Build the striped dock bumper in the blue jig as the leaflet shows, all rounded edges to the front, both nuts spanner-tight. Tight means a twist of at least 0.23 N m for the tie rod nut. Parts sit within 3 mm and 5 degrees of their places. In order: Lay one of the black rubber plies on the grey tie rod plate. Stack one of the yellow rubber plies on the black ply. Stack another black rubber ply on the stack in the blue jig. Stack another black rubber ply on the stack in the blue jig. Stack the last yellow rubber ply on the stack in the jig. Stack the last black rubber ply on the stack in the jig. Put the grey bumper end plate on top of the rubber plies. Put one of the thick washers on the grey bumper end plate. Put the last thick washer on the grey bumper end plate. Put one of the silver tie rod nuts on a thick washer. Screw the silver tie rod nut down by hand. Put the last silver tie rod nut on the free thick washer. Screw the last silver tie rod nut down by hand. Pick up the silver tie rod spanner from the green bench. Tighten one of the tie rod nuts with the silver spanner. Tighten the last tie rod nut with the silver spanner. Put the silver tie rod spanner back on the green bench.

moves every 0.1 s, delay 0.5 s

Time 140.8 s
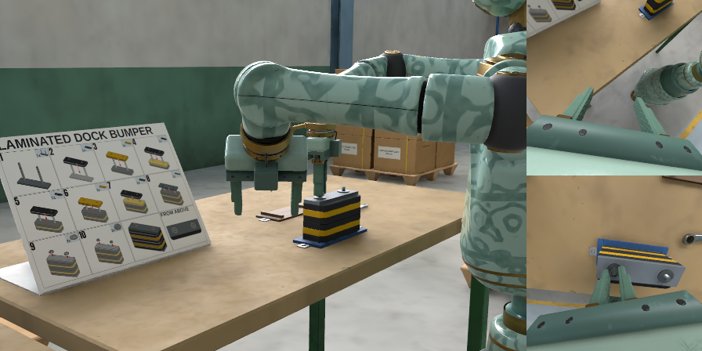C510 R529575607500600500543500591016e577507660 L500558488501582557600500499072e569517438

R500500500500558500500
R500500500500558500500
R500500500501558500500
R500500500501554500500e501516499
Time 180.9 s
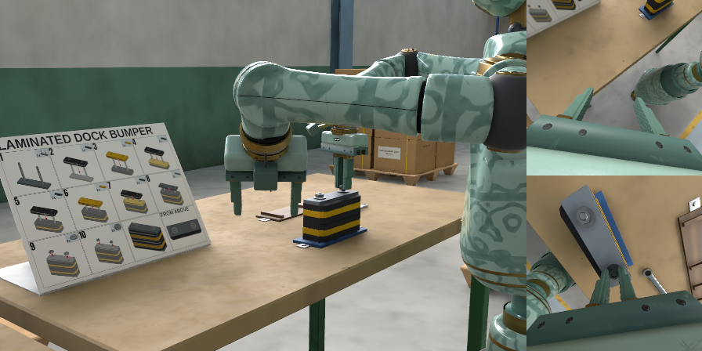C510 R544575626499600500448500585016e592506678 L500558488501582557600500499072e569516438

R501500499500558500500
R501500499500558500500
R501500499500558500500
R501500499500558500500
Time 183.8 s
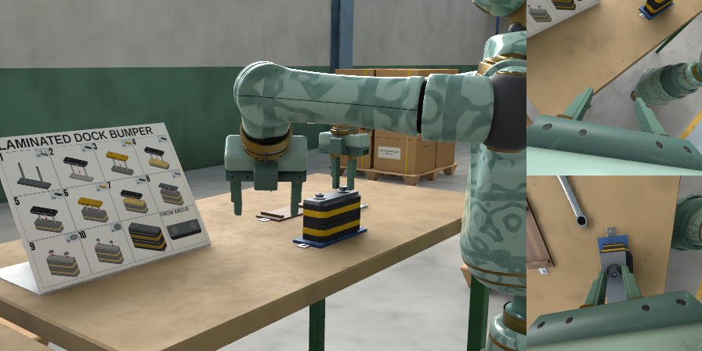C510 R544576626500600499590500456027e593523679 L500558488501582557600500499072e569516438

R500500500499441500500
R501500500500442500500
R501499500500442500500
R500499500500442501500
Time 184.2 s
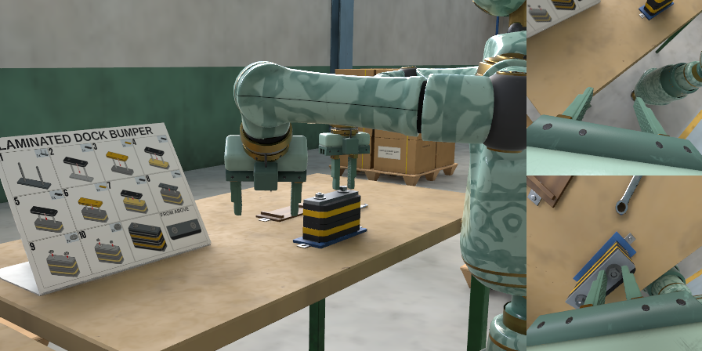C510 R544576626500600500591500541027e593517680 L500558488501582557600500499072e569516438

R500499500499442501500
R501499500499442500500
R500500500500442500500
R500500500500442500500
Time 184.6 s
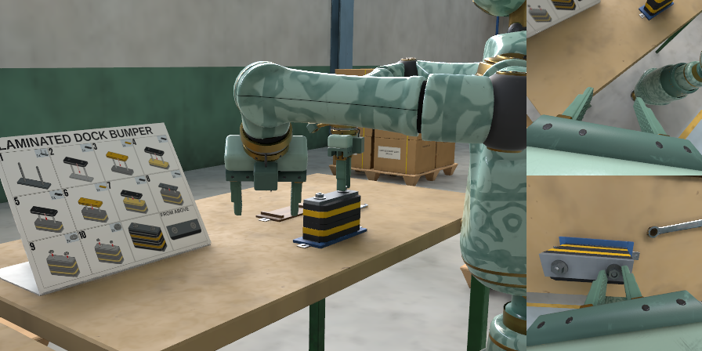C510 R544576626500600500527500596027e592511679 L500558488501582557600500499072e569516438

R500499500500441500500
R501499500500441500500
R501499500500442500500
R501500500500441500500
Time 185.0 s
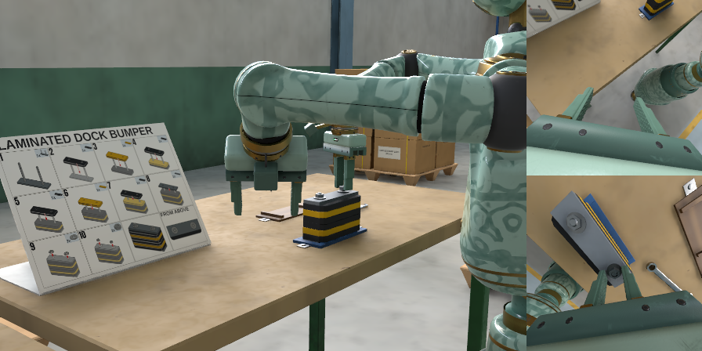C510 R544576626500600500444500583027e592506679 L500558488501582557600500499072e569516438

R500500500500441500500
R500499500500441500500
R500499501500455500473
R501499500500478500500
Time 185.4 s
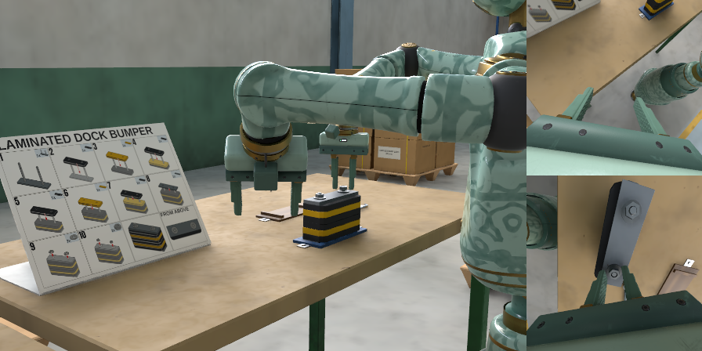C510 R544576625500600500401500510027e592502677 L500558488501582557600500499072e569516438

hold
hold
R501500500500513500500
R501500500500536500500
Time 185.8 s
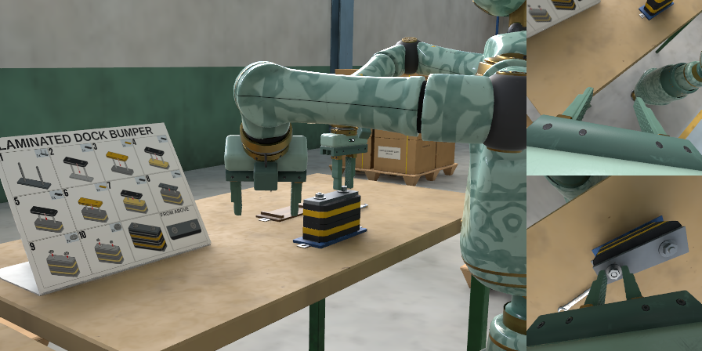C510 R544576626499600500427500432026e592498676 L500558488501582557600500499072e569516438

R501500500500553500500
R501500500500558500500
R501500500499558500500
R501500500499558500500
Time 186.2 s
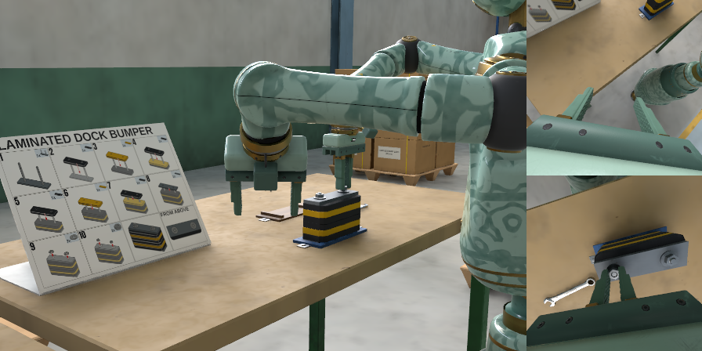C510 R544576626499600500433500426016e592498676 L500558488501582557600500499072e569516438

R501500500500558500500
R501500500500558499500
R501500500500559499500
R501500500500559500500
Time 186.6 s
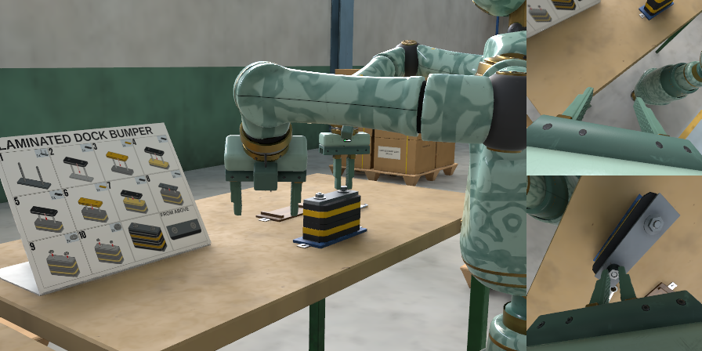C510 R544576626500600500400500493016e592500677 L500558488501582557600500499072e569516438

R501500500500559500500
R501500500500559500500
R501500500500558500500
R501500500500558500500
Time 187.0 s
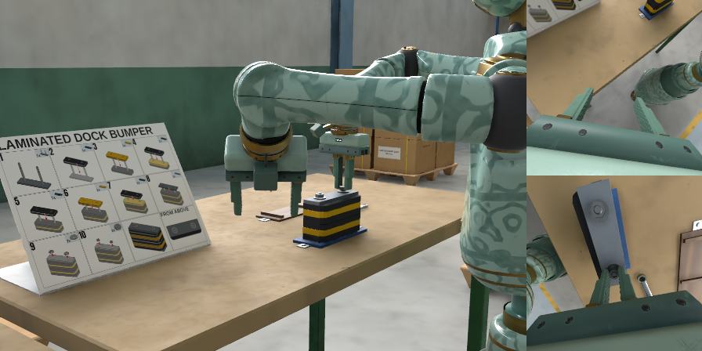C510 R544576626500600500430500571016e592504678 L500558488501582557600500499072e569516438

R501500500500558500500
R501500499500558500500
R501500499500558500500
R501500499500559500500
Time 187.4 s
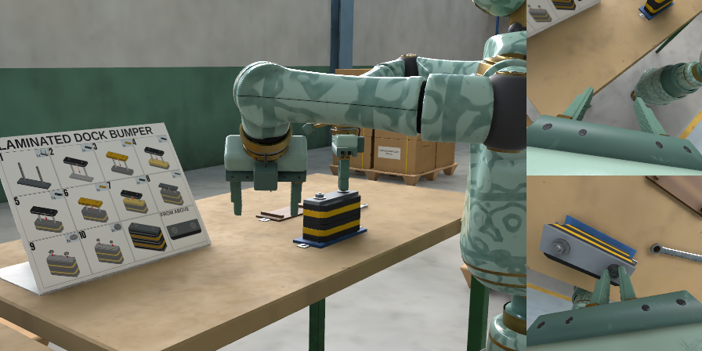C510 R544576626500600500511500599016e593509679 L500558488501582557600500499072e569516438

R501500499500558500500
R501500499500558500500
R500500499499558500500
R500500499499559500500
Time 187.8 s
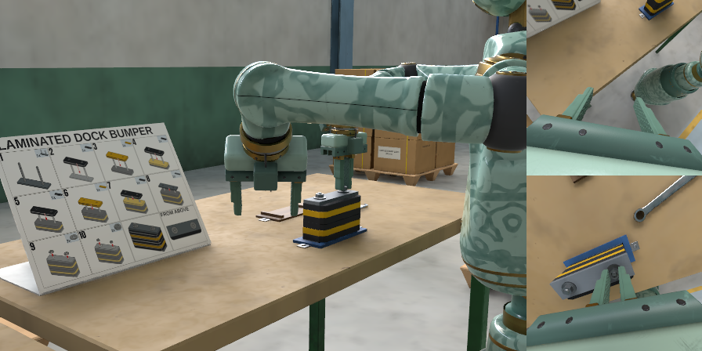C510 R544576626499600500583500556016e593514680 L500558488501582557600500499072e569516438

R500500499500558500500
R500500499500558500500
R500500499500546500500e501517497
R500500499500523500500
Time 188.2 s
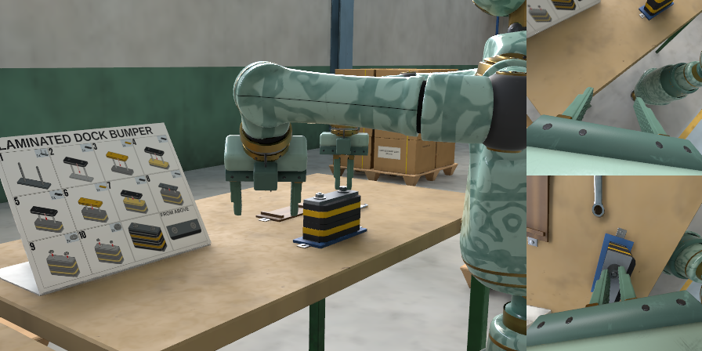C510 R544576626500600500596500473016e593520680 L500558488501582557600500499072e569516438

hold
hold
R500500499499499501511
hold
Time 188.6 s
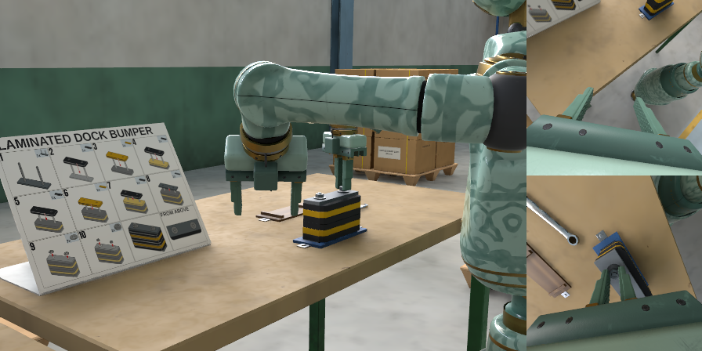C510 R544576626500600500543500410016e594526679 L500558488501582557600500499072e569516438

hold
hold
R501500501500496500500
R501500501500476500500
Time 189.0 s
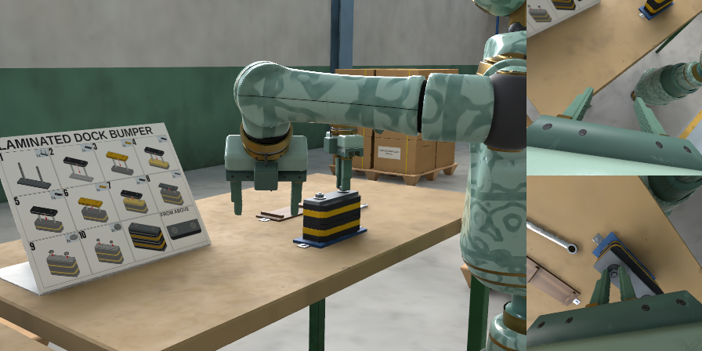C510 R544576626500600500532500405016e594529678 L500558488501582557600500499072e569516438

R500499500500454500500
R500499499500444500500
R501499500500442500500
R501499500500442500500
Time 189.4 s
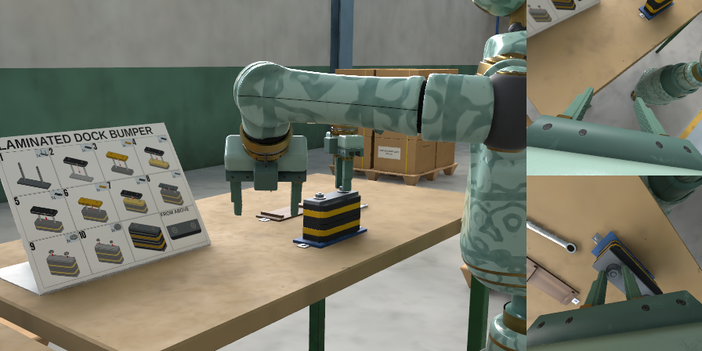C510 R544576625500600499533500406027e594529678 L500558488501582557600500499072e569516438

R500499500500441500500
R500499500500441500500
R501499500500442500500
R501500500500442500500
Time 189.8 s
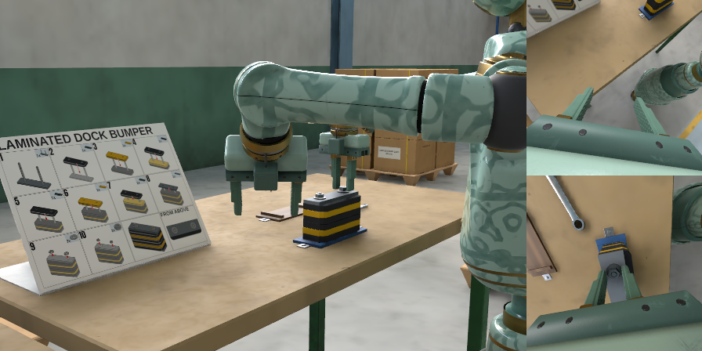C510 R544576625500600500584500446027e594525679 L500558488501582557600500499072e569516438

R500500500499442500500
R500499500499442500500
R500499500500442500500
R501499500500442500500
